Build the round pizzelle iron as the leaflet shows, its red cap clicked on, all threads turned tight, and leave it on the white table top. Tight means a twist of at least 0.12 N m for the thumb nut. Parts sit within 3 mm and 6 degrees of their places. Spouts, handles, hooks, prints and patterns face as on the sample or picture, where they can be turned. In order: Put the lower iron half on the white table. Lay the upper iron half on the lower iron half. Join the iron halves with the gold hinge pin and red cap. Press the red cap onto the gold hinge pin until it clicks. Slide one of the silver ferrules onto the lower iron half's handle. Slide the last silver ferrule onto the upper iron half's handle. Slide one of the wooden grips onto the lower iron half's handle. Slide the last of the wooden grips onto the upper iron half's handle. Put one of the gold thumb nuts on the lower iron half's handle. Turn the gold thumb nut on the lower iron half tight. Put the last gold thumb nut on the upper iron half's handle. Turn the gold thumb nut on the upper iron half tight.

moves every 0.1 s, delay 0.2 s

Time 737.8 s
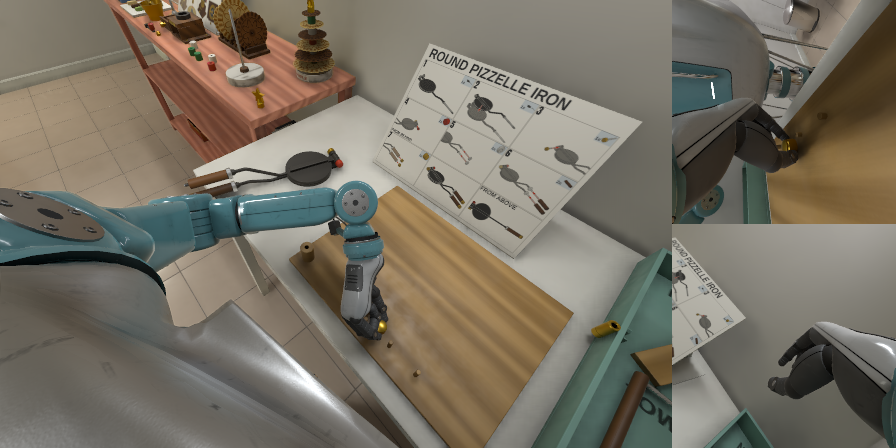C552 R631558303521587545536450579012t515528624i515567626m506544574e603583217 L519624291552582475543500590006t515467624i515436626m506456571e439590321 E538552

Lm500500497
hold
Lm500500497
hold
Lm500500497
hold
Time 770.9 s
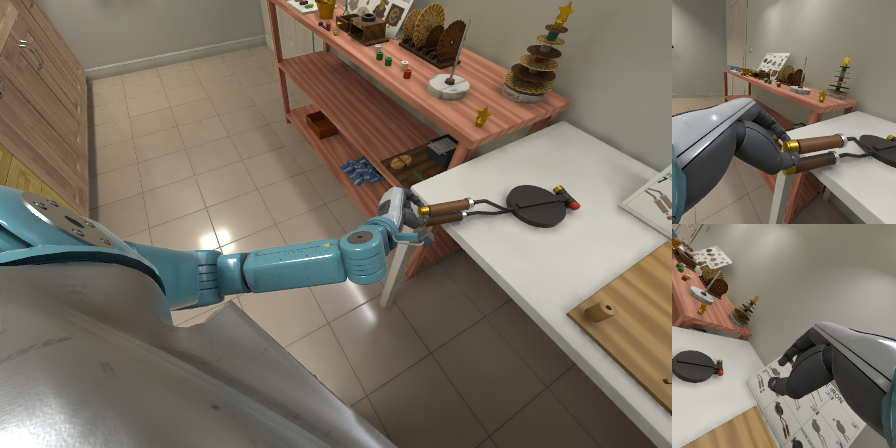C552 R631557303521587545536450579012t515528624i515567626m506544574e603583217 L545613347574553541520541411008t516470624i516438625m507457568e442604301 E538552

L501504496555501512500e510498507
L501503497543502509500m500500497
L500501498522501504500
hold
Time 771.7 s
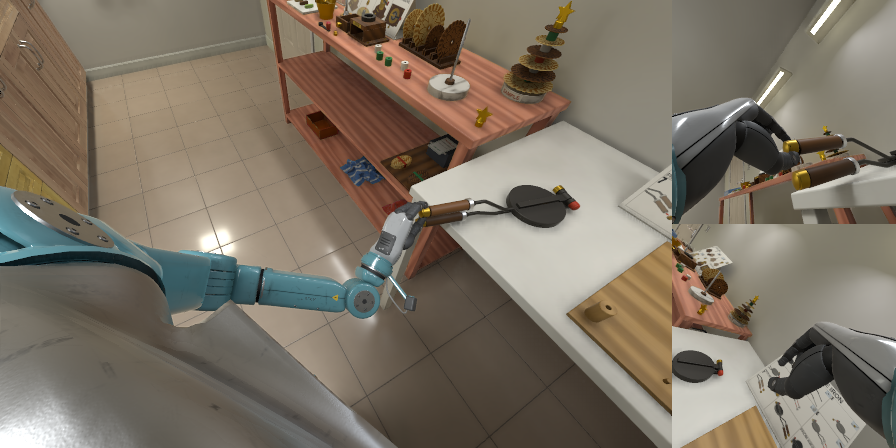C552 R631557303521587545536450579012t515528624i515567626m506544574e603583217 L546613346569520570507594466008t516470624i516438625m507456563e446604302 E538552

L500500501499500500500t500497499i500503499
L500500501498500500500t500501500i500499500
L500499501493500499500i500498500
L499498503476499495500t500501500i500498500
L499497504457499491500t500502500i500498500
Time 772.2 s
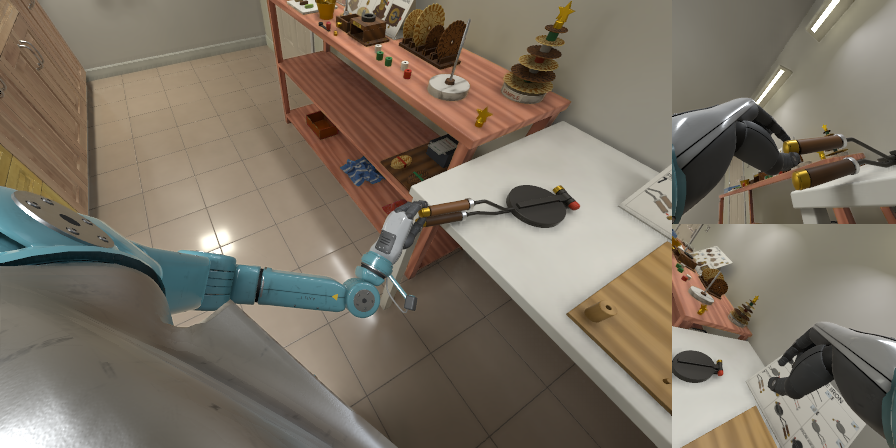C552 R631557303521587545536450579012t515528624i515567626m506544574e603583217 L546613346569522569507593464010t516472624i516437625m507456563e446604302 E538552

L499496504448499489500t500505500i500495500m500501502e491502492
L499496504447500488500t500505500i500495500m500501506e495499501
L499498504448500488500t500504500i500496500m500501507e499496509
L499500504448500489500t500503500i499497500m500500506e501493514
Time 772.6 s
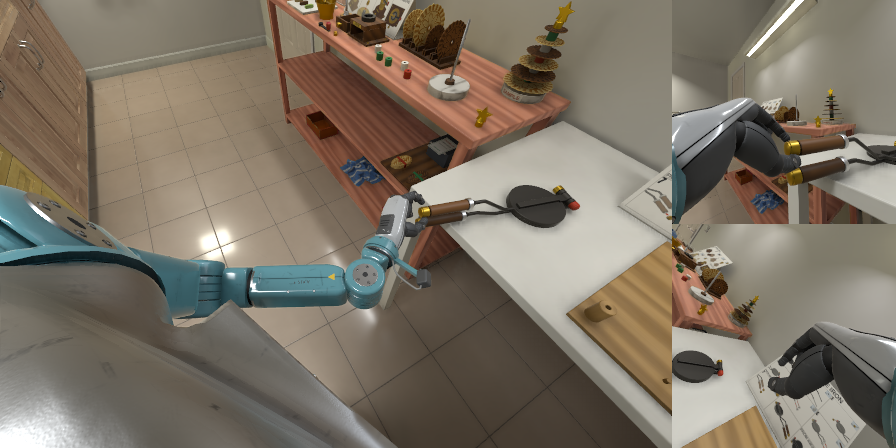C552 R631557303521587545536450579012t515528624i515567626m506544574e603583217 L545613348573549548518554418016t515476624i516433625m507456564e443605299 E538552

L499501504448500490500t500501500m499500505e503490519
L499502504447500489500t500499500e503489520
L499503503446500489500t500498500e504489519
L500504503445500489500m500499501
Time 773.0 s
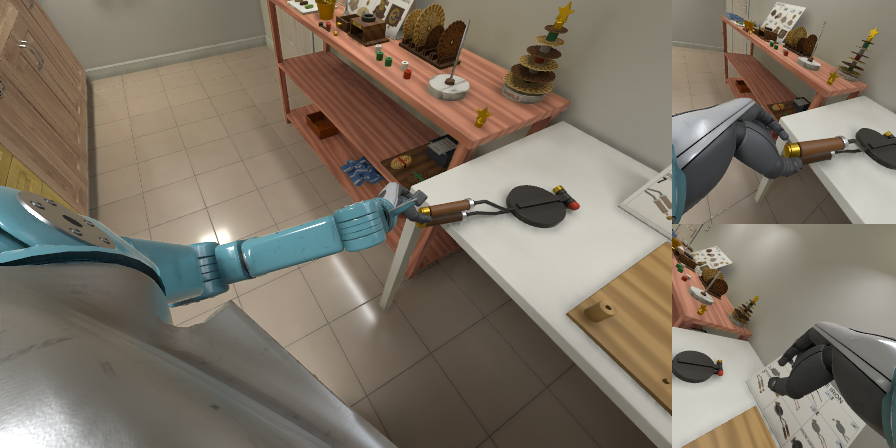C552 R631557303521587545536450579012t515528624i515567626m506544574e603583217 L545613348582556506521479405021t515479624i515429625m506457572e443602304 E538552

L500505502445500489500m500499501
L500504501449500489500
L500501500467500492500m500500501
hold
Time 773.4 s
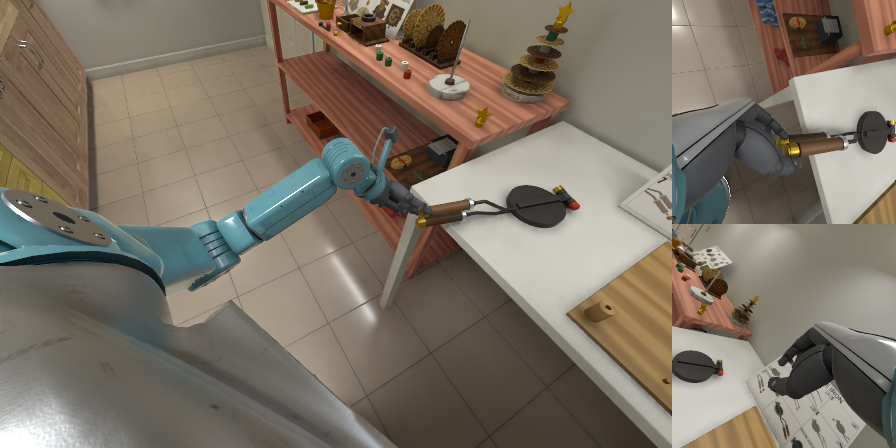C552 R631557303521587545536450579012t515528624i515567626m506544574e603583217 L545614348590531470513415449019t515477624i515429625m506456574e445599311 E538552

hold
hold
hold
Lt500495500i500505500
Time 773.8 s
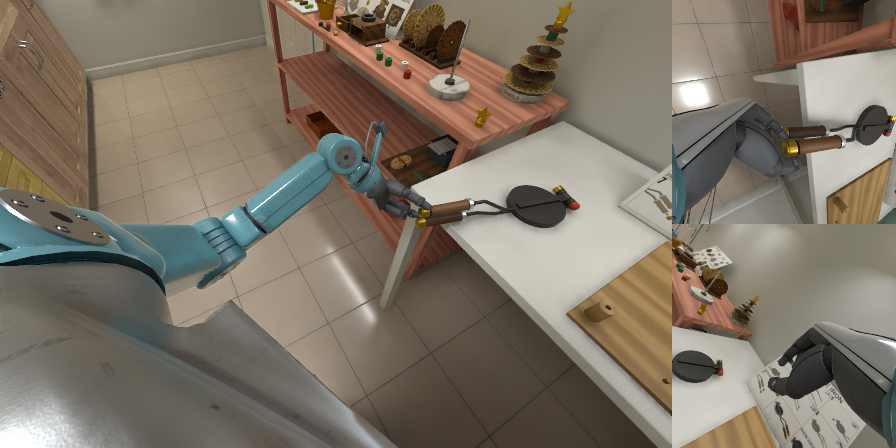C552 R631557303521587545536450579012t515528624i515567626m506544574e603583217 L545613348592520465508406467019t515477624i515429625m506457574e448598312 E538552

Lt500490500i500510500
L500500500502501500500t500498500i500502500
L500500500507501502500t500493499i501507499m500500498
L500499499525500506500t500499500i500502500m500499500
L501497497543500509500t501494499i501507499m500500499
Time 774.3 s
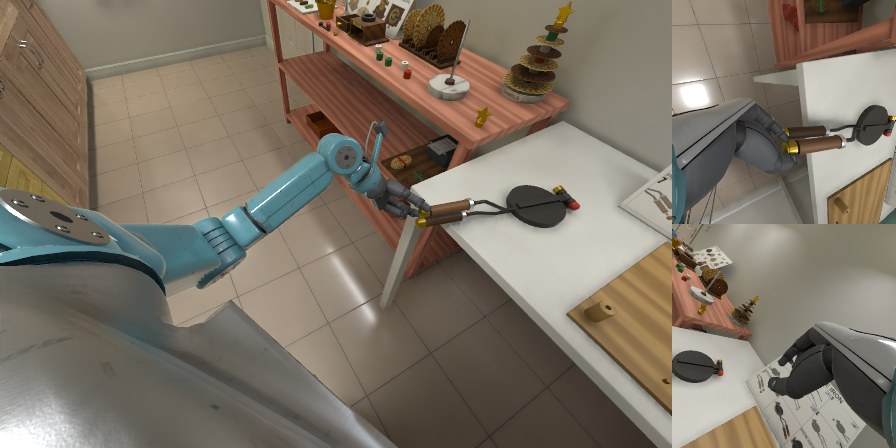C552 R631557303521587545536450579012t515528624i515567626m506544574e603583217 L545613348591521465508407465010t515471624i515435625m506457574e448598312 E538552

L501496496552500511500t501490497i501509497m500500497
L501497495554500512500t501487496i502511496
L502498495554500511500m500500497
L502499495554501511500i501510497m500500497e496511481
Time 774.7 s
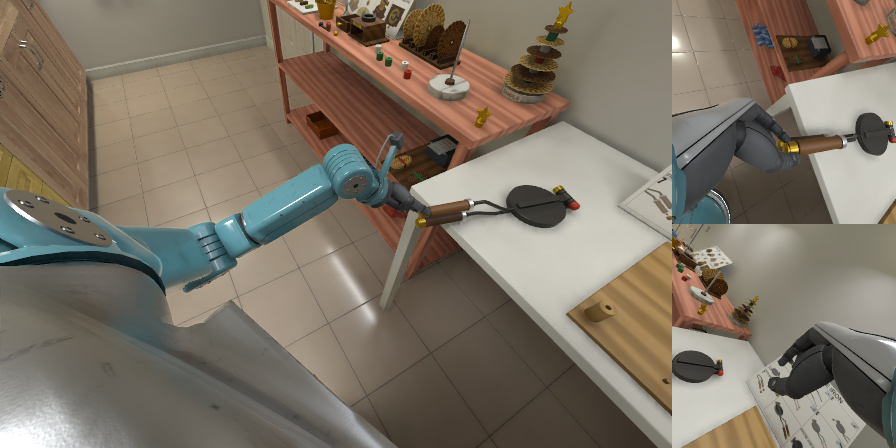C552 R631557303521587545536450579012t515528624i515567626m506544574e603583217 L545613348587546483518438423008t516471624i516438625m506456572e444599310 E538552

L502500494553501511500t499488497m500500497e497510482
L501501494552500511500m500500497e498509483
L501503495552500511500e500506487
L501504495553500511500i502511497m500500497e503503494
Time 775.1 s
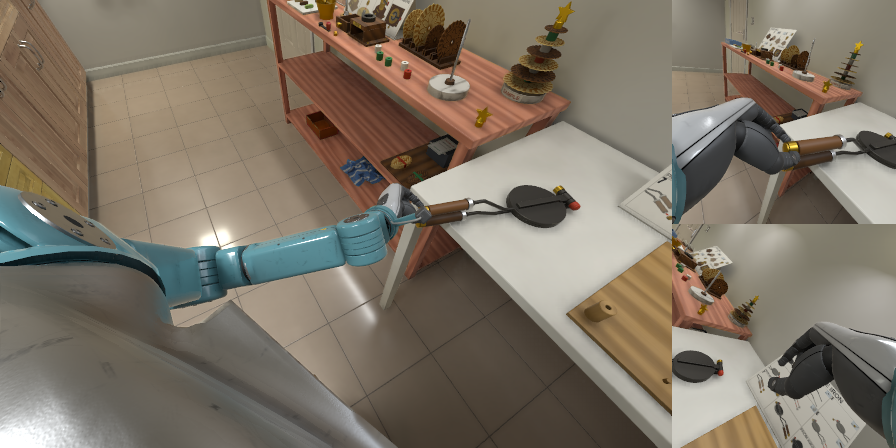C552 R631557303521587545536450579012t515528624i515567626m506544574e603583217 L545613348578558525521514403007t516470624i515438625m506456568e442604302 E538552

L501506495554501512500e508500502
L502506495551501511500e512497509
L501504497532501507500i502512496m500499498
L501502499512501503500
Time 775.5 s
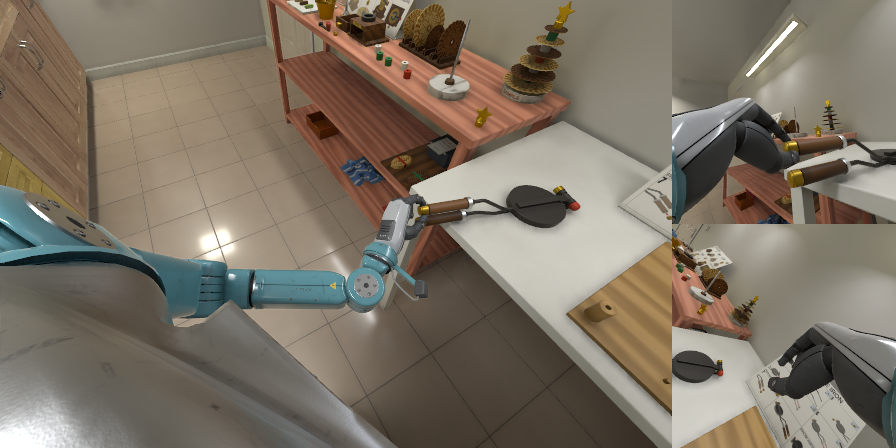C552 R631557303521587545536450579012t515528624i515567626m506544574e603583217 L545613347570535563513580441007t516469624i516438625m506456565e444605300 E538552

L500500500
hold
hold
hold
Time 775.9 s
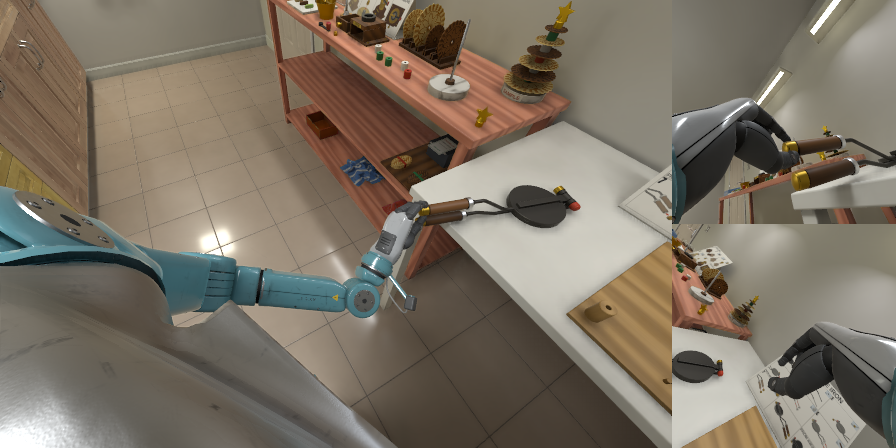C552 R631557303521587545536450579012t515528624i515567626m506544574e603583217 L546613346569520570506594466007t515469624i516438625m506455563e446604302 E538552

hold
L500500501
hold
hold
L500500501
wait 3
Lt500494499i500506499
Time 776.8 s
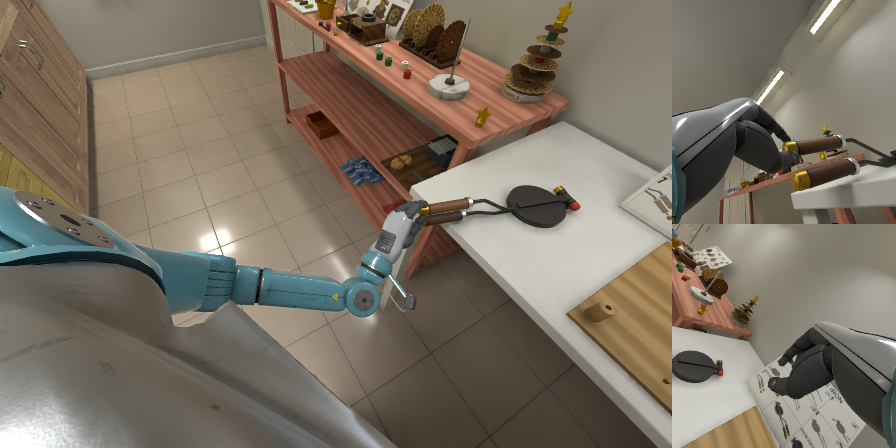C552 R631557303521587545536450579012t515528624i515567626m506544574e603583217 L546613347569520570506594466007t515469624i516438625m506455563e446604302 E538552

Lt500499500i500501500
L500500500498500499500t500501500i500499500
L500500500493500498500t500501500i500499500
L500498502475499495500t500502500i500498500
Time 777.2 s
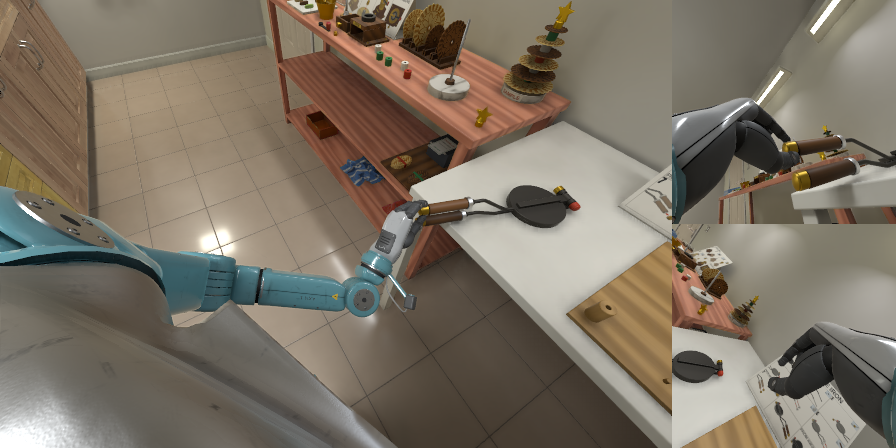C552 R631557303521587545536450579012t515528624i515567626m506544574e603583217 L546613347569521570507594466009t515470624i516437625m506455563e446604302 E538552

L499497505457499491500t500503500i500498500
L499496505448499489500t500505500i500494500m500502503e492503492
L499497504447500489500i500493500m500502507e496499501
L499499504448500489500t500503500i500496500m500501508e499496509
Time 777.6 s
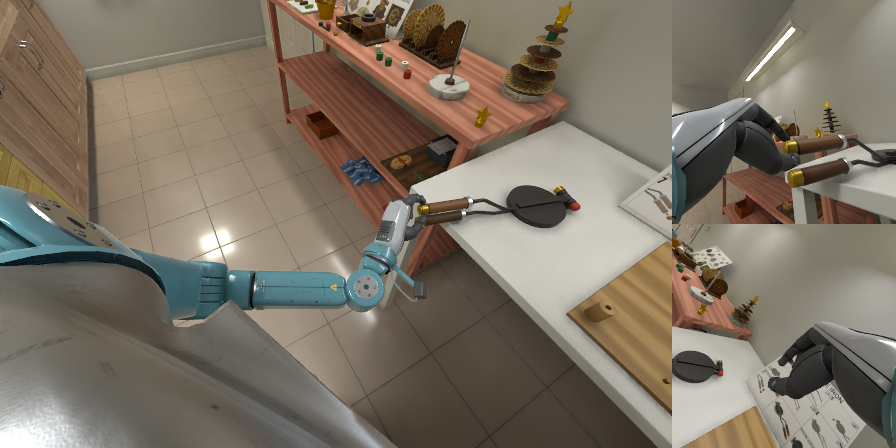C552 R631557303521587545536450579012t515528624i515567626m506544574e603583217 L545613348571542557516569430013t515473624i516434625m506455563e443605299 E538552

L499500504449500489500m500500506e502493515
L499502504448500489500m500499504e503491519
L500502504446500489500m500499503e504489520
L500503504445500489500e505489519
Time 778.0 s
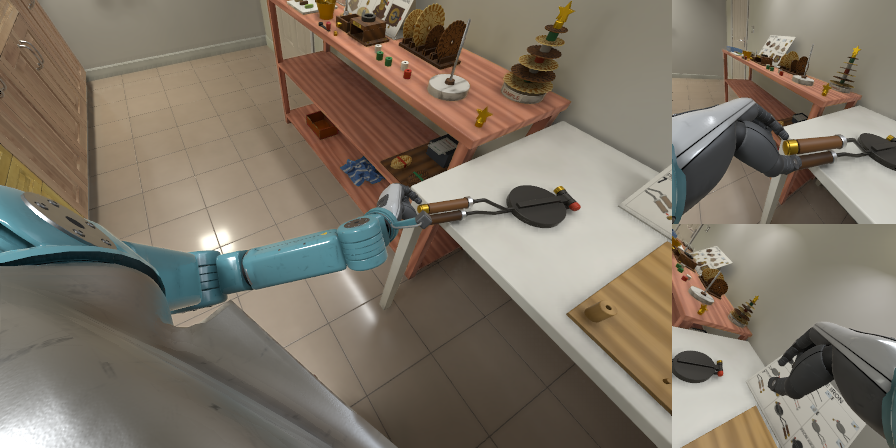C552 R631557303521587545536450579012t515528624i515567626m506544574e603583217 L545613348580558517522499402018t515476624i516429625m506457572e443604302 E538552

L499504503445500489500e506490517
L499505502445500489500
L500504502449500489500
L500501500468500492500
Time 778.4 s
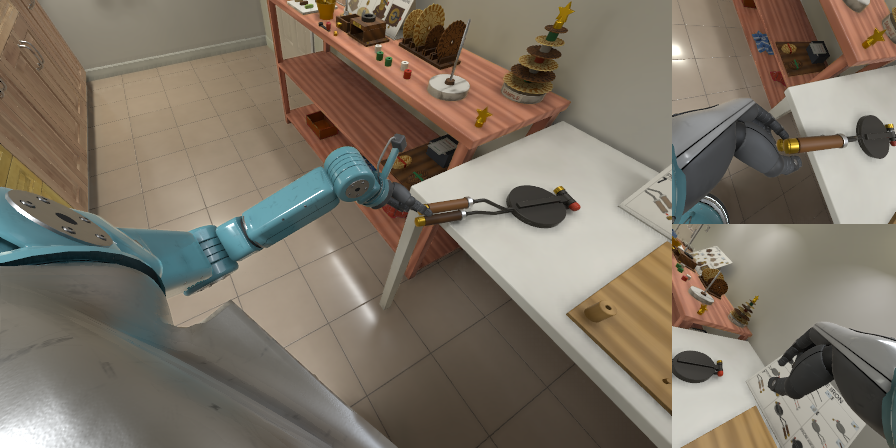C552 R631557303521587545536450579012t515528624i515567626m506544574e603583217 L545614349589540477516427434019t515477624i516429625m506456574e445600309 E538552

L500499499488501497500
L500500499
L501501499500500500500
hold
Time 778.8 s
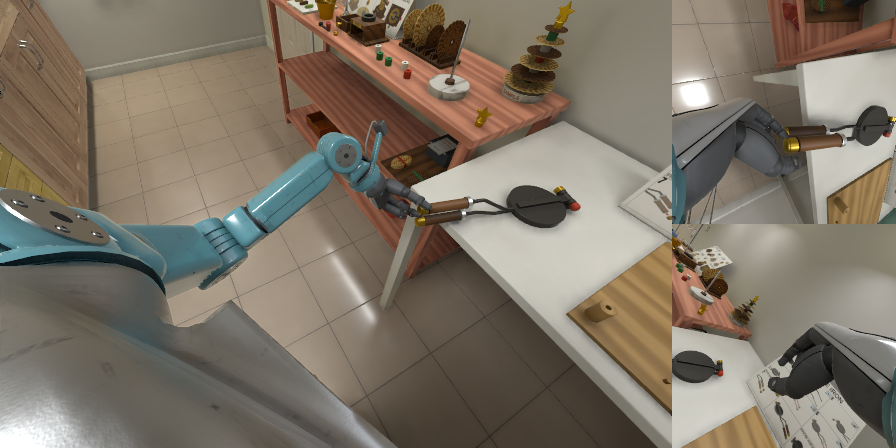C552 R631557303521587545536450579012t515528624i515567626m506544574e603583217 L545613349591520465508406467019t515477624i516429625m506456574e448598312 E538552

L500500500
Lt500495500i499505500
Li500510500
L500500500502500500500t500495500i500505500
L500500499503500501500t500496500i500506500
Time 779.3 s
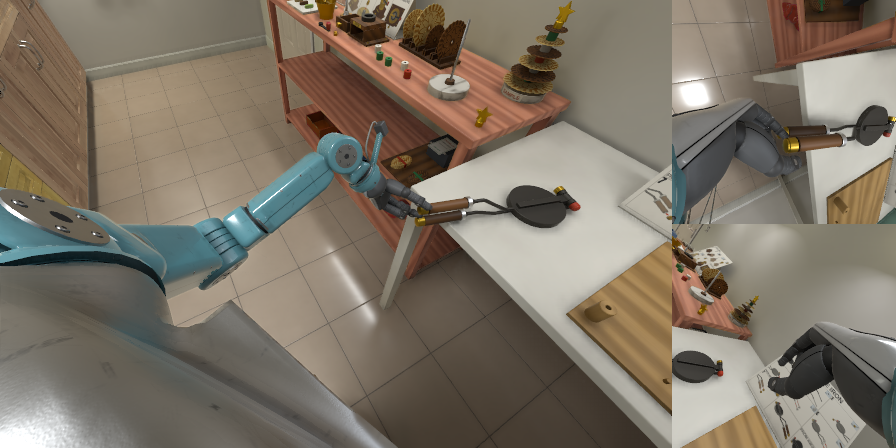C552 R631557303521587545536450579012t515528624i515567626m506544574e603583217 L545613348591520465508406467017t515476624i515430625m506456574e448599312 E538552

L500498499515500504500t500496500i500500499
L500497498535500508500t500496500
L501496497549501510500t500497499i501506498
L501496496554501511500t500493497i501512497m500500497
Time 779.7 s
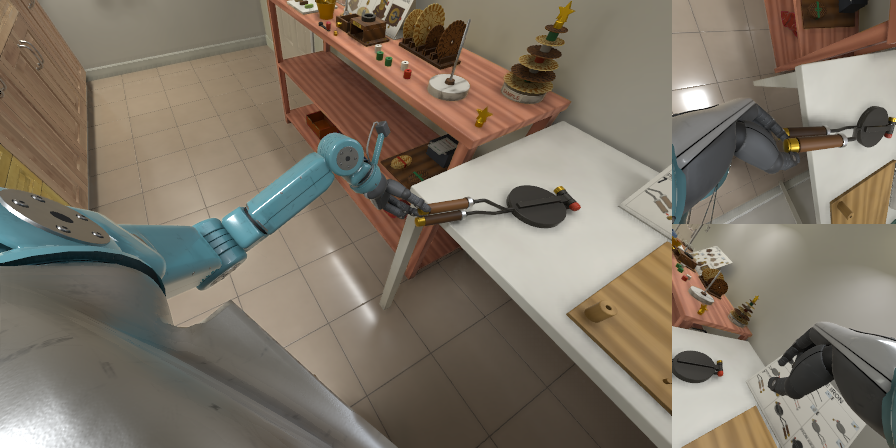C553 R631557303521587545536450579012t515528624i515567626m506544574e603583217 L545614348591526467510410458009t515470624i515435626m506456574e447599311 E538552

L501496496554500511500t500490496i502516496
L502496495554500511500i502514496m500500497
L501497494553500511500t501489497m500500497e497510480
L501498495552500510500m500500497e496509482
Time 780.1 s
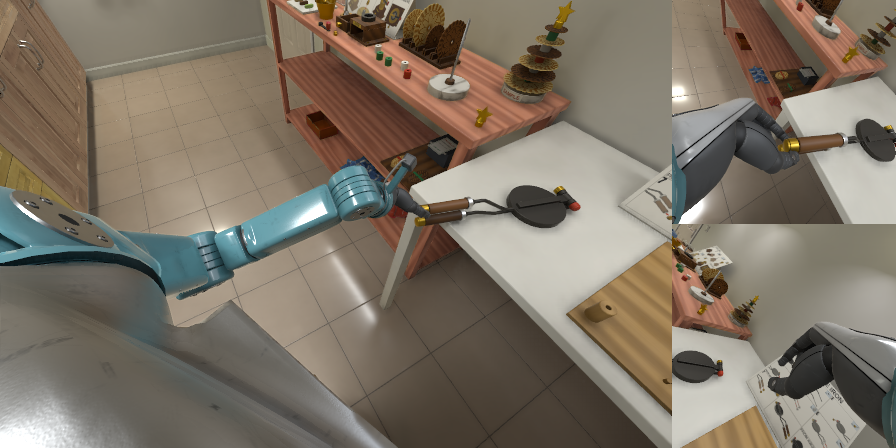C553 R631557303521587545536450579012t515528624i515567626m506544574e603583217 L545614348584555498520465409007t516469624i515437625m507456572e443601306 E538552

L501500496552500510500m500500497e498507485
L501501495553500511500m500500497e501505491
L501501495553501511500e504501499
L501502496554501511500i502511497m500500497e509497508
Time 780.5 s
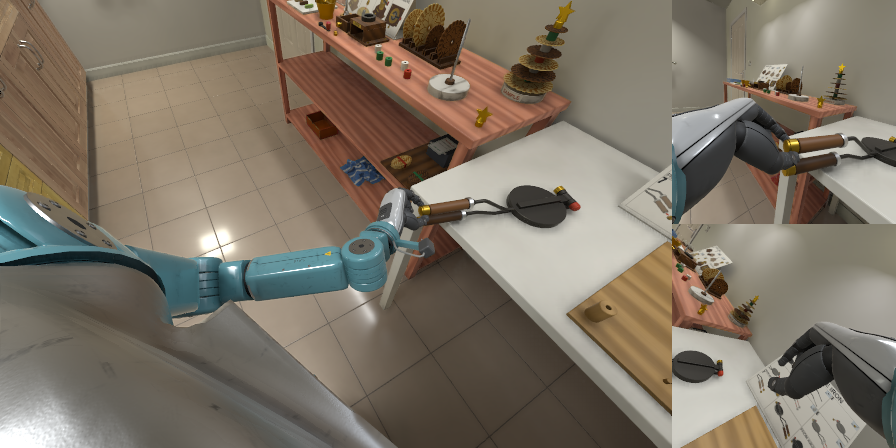C552 R631557303521587545536450579012t515528624i515567626m506544574e603583217 L545613348574553541520541411008t515470624i515438625m507456568e442605299 E538552

L501502496543501509500
L501500497522501504500m500500497
hold
L500499500501500500500
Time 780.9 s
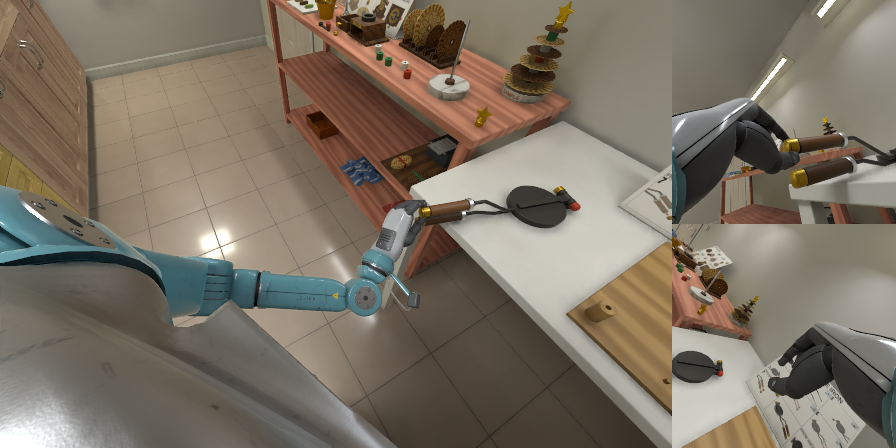C553 R631557303521587545536450579012t515528624i515567626m506544574e603583217 L546614347568523569508592461008t516470624i516438625m507456565e446605301 E538552

L500499501
hold
hold
hold
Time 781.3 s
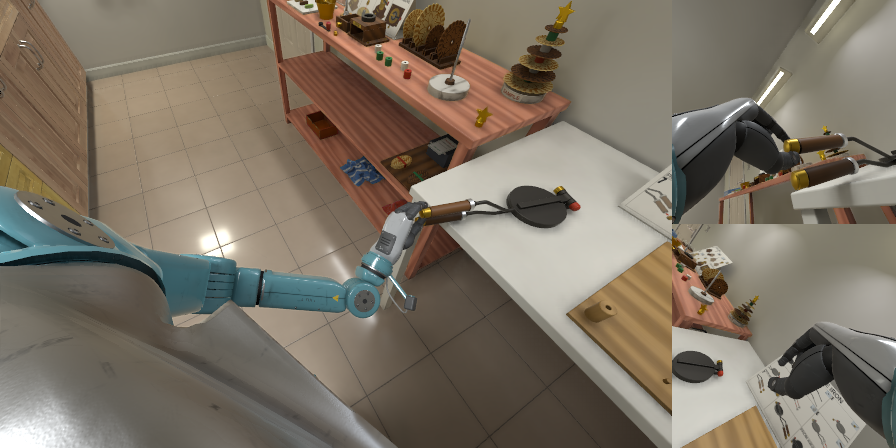C552 R631557303521587545536450579012t515528624i515567626m506544574e603583217 L546613347569520570507594467008t516470624i516439625m507456563e446605301 E538552

hold
L500498500
hold
hold
L500500500
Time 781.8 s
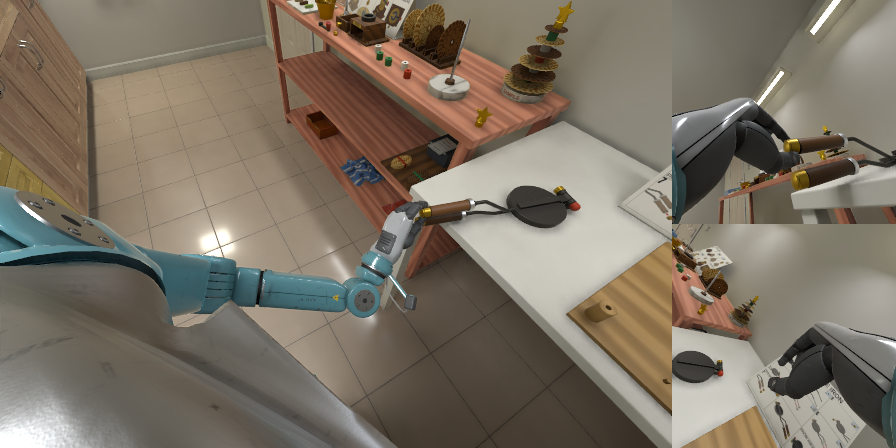C552 R631557303521587545536450579012t515528624i515567626m506544574e603583217 L546613347569520570507594467008t516470624i516439625m507456563e446605301 E538552

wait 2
Lt501490498i501508498m500499500
L500499500499500500500t500497499i500503499m500499500
L500499500498500500500t500501500i500499500m500501500
L500499501493500499500i500498500m500501500
L500498502475499495500t501500500i500497500
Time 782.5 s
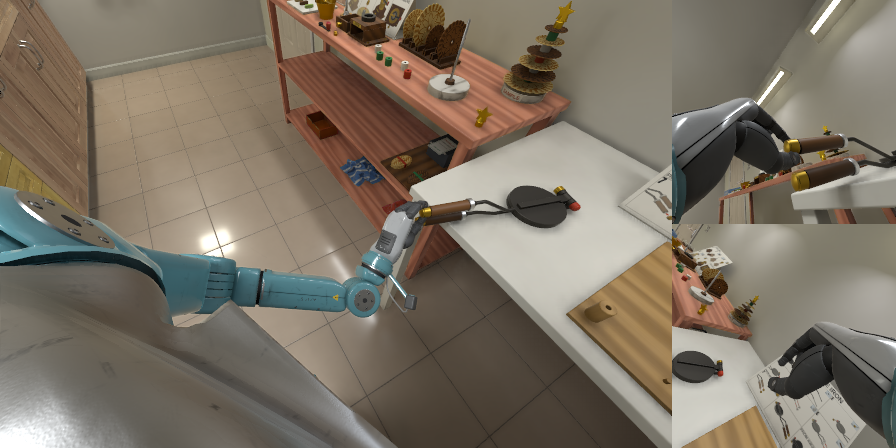C552 R631557303521587545536450579012t515528624i515567626m506544574e603583217 L546613347569521570507594466010t515472624i516439625m507455563e446605301 E538552

L499497504457499491500t501501500i500497500
L499496504449500489500t501504499i500494500m500500502e492503491
L499496504448500488500t501504499i500494500m500500506e497500501
L499497504448500489500t501503499e501496509
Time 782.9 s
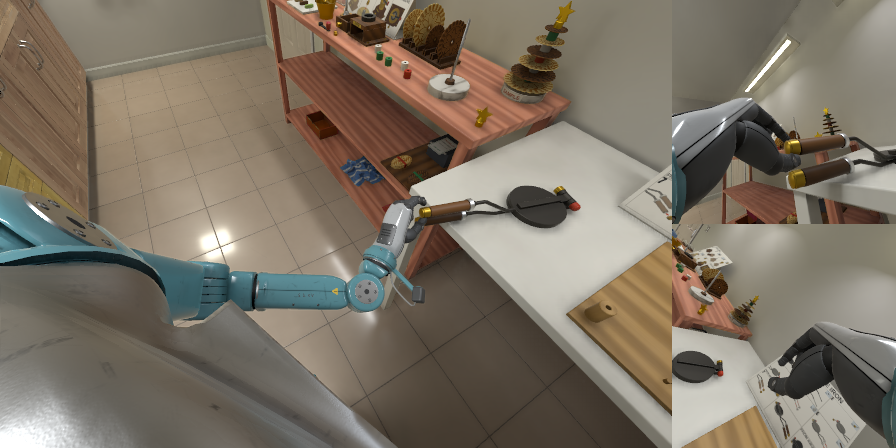C552 R631557303521587545536450579012t515528624i515567626m506544574e603583217 L546613348570538561513576436013t515474625i516436625m507456563e443606298 E538552

L499499504448500489500t501501500m499500506e503493515
L499501504448500489500m499500506e504491519
L499503504447500489500t501499500e505490521
L499504503445500489500t500498500
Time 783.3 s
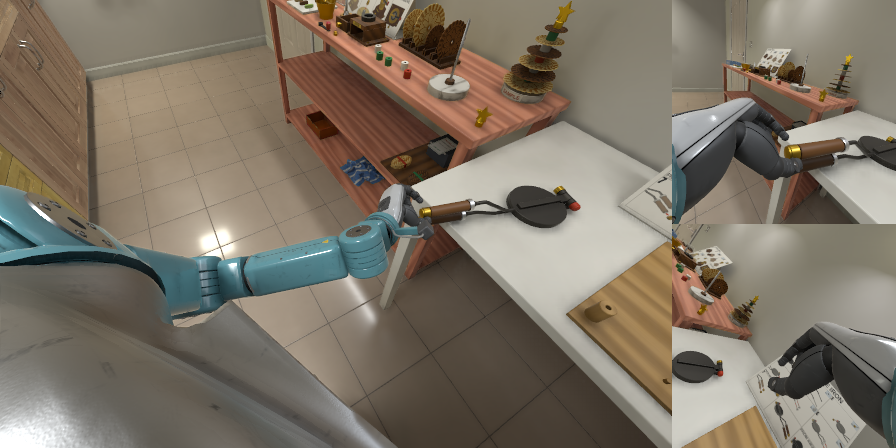C552 R631557303521587545536450579012t515528624i515567626m506544574e603583217 L545612348580557517522499402022t515480624i516430625m506456570e444604303 E538552

L499504503445500489500t500497500
L500504502445500489500
L500504501448500489500
L500502500467500492500i499500500
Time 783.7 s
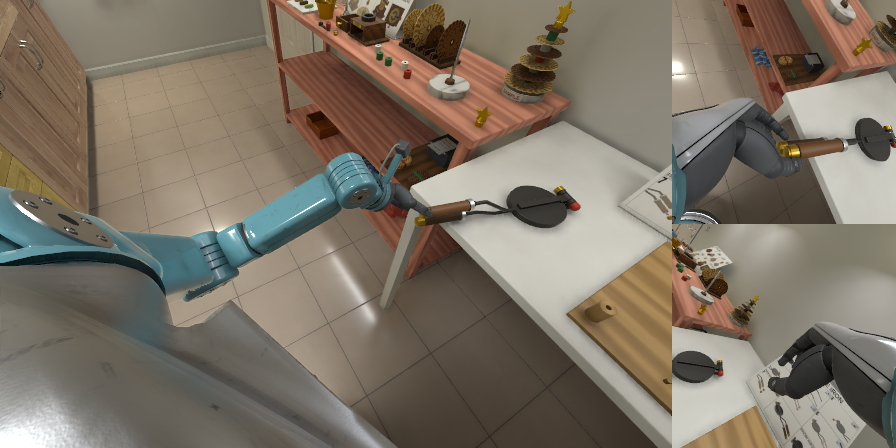C552 R631557303521587545536450579012t515528624i515567626m506544574e603583217 L545613349588544481517434426020t515478624i516430625m506456574e446601308 E538552

L500500499488501497500
hold
hold
hold
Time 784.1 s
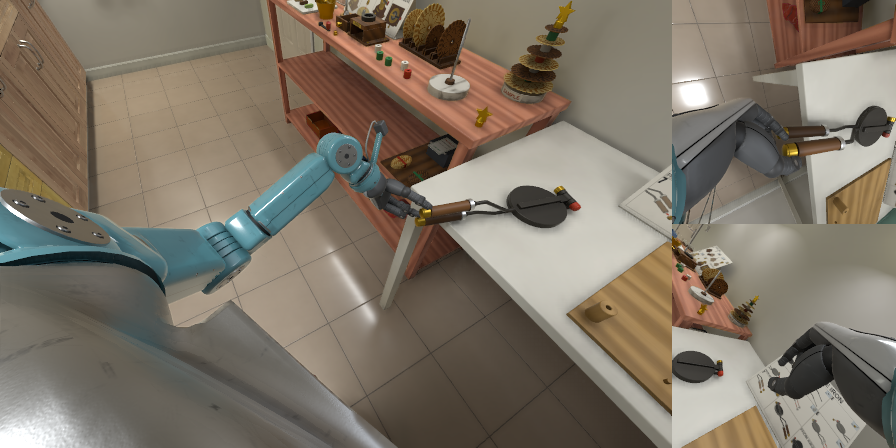C552 R631557303521587545536450579012t515528624i515567626m506544574e603583217 L545613348591520465508406467019t516477624i515430625m506456574e450599311 E538552

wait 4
L500501499
hold
hold
hold
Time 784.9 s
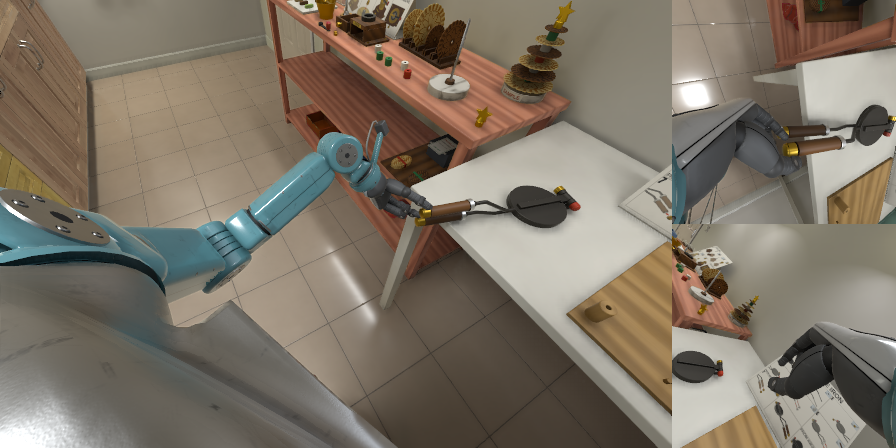C552 R631557303521587545536450579012t515528624i515567626m506544574e603583217 L545613348591520465508406467019t516477624i515430625m506456574e450599310 E538552

L501500498500499500500t499495500i500505500
L501499496t500490500i501510500
L501499497502500500500t500497500i501503500
L500499499507500502500i500501500
L500499499524500506500t500501500i500501500
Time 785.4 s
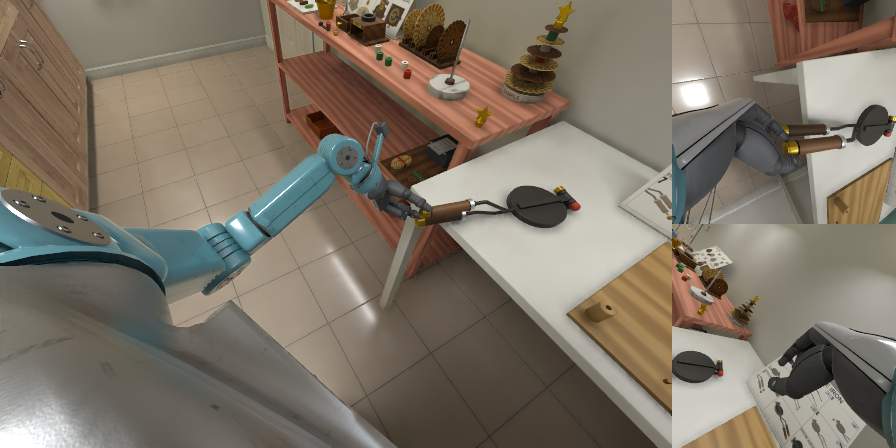C552 R631557303521587545536450579012t515528624i515567626m506544574e603583217 L546613347592521465508406466010t515471624i516435625m506456574e450600310 E538552

L500497499543500510500t500495499i500507499m500500499
L501496497552501511500t501489498i501511497m500500497
L501496497554501511500t501487496i502512496
L501498497554500512500m500500497e493508485
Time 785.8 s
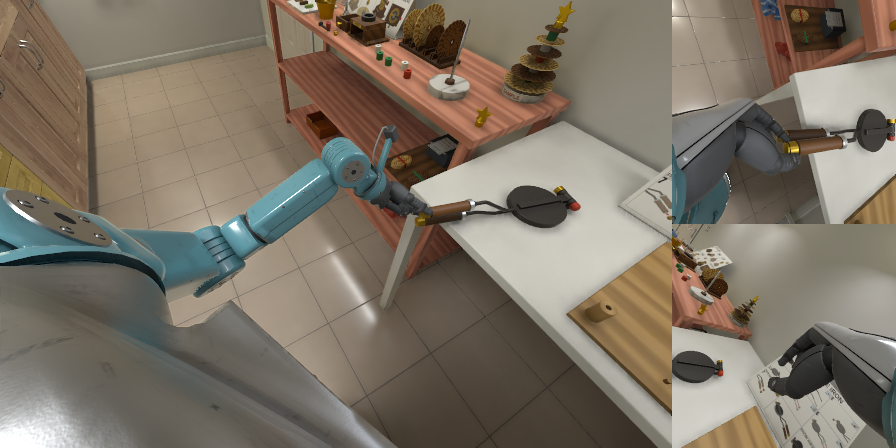C552 R631557303521587545536450579012t515528624i515567626m506544574e603583217 L545613347589539475515424437010t516472624i516437625m506456574e447600309 E538552

L502498497554500512500t500487497i501511497m500500497
L502499496553500511500m500500497
L501502496552500511500m500500497e497508483
L501504497552500512500m500500497e498504490
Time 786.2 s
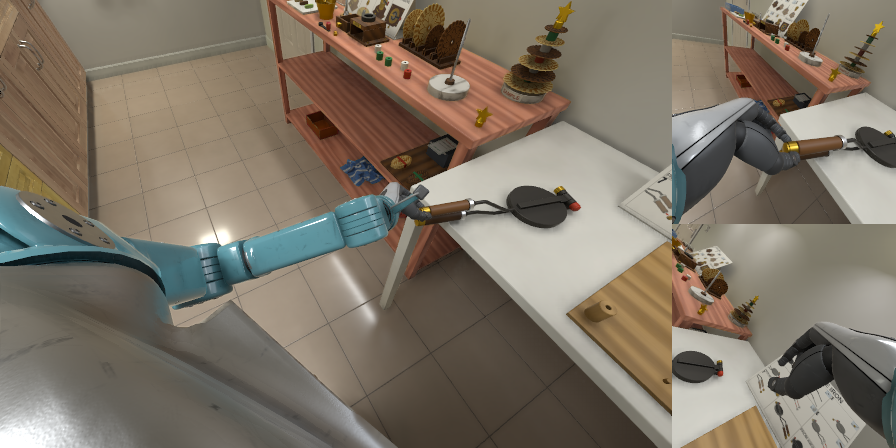C552 R631557303521587545536450579012t515528624i515567626m506544574e603583217 L546612348580558515522494403008t516470624i516439625m506456570e444604303 E538552

L501505498552501512500e501501497
L501506497553501512500i502512496m500500497e506499504
L501506498551501511500e511496511
L501504499533501507500
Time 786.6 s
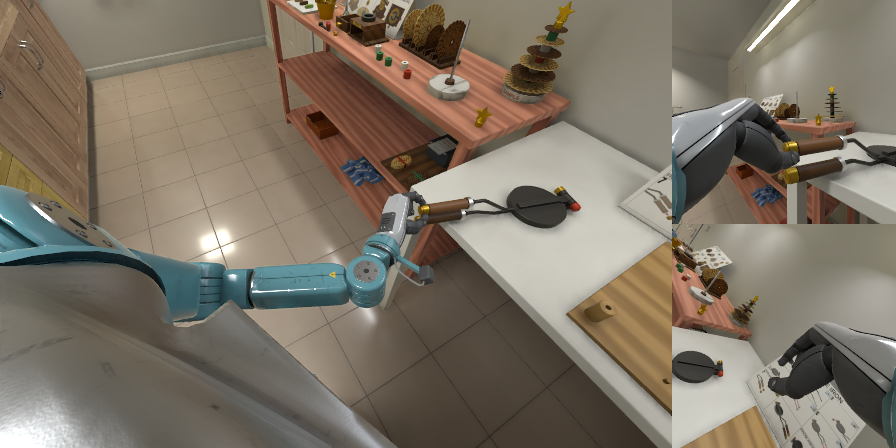C552 R631557303521587545536450579012t515528624i515567626m506544574e603583217 L546613347570540559514573433007t516469624i515438625m506456566e444606299 E538552

Lm500499498
hold
hold
L500500500500500500500
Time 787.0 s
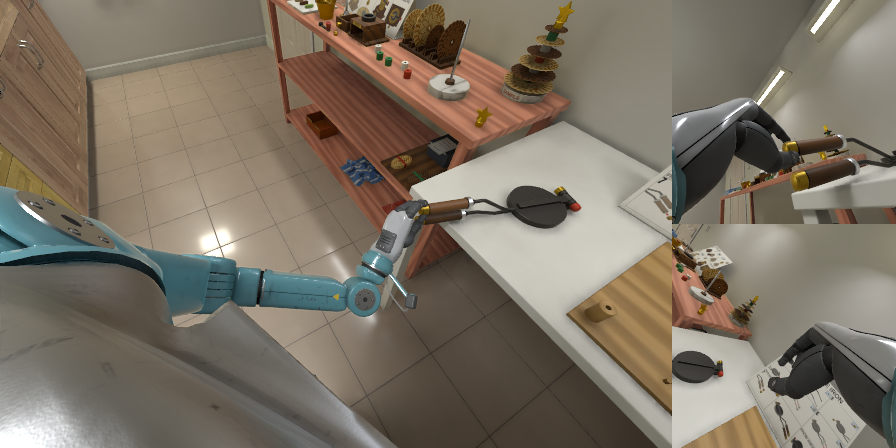C552 R631557303521587545536450579012t515528624i515567626m506544574e603583217 L546613347568520570507594467007t515469624i515438625m506456564e446605301 E538552

Lt500491497i501509497
L500500501t500497499i500503499
L500500501499500500500t500501500i500499500
L500500501498500500500t500501500i500499500
L500500501493500499500t500502500i500498500
L500498503475499495500t500502500i500498500
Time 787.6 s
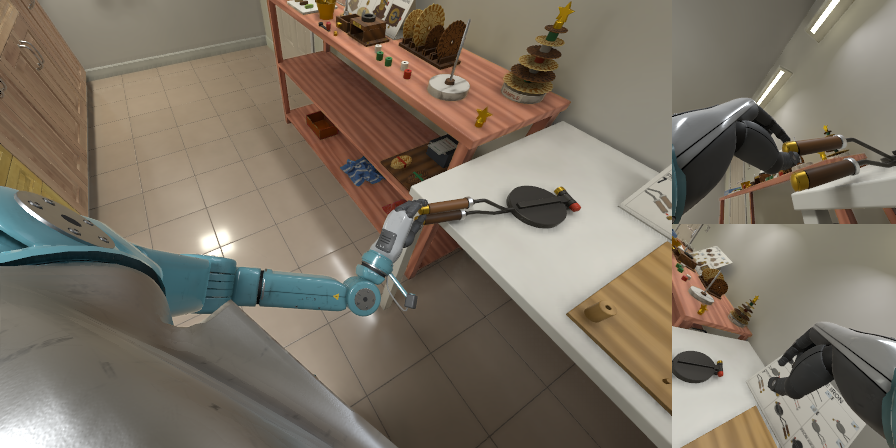C552 R631557303521587545536450579012t515528624i515567626m506544574e603583217 L546613347568520570507594466010t515471624i515437625m506455563e446605301 E538552

L499497504457499491500t500505500i500494500m500500502
L499496504449499488500i500493500e493504490
L499496504448499488500i500496500m500502507e498500500
L499498504448500489500m500502508e501497509
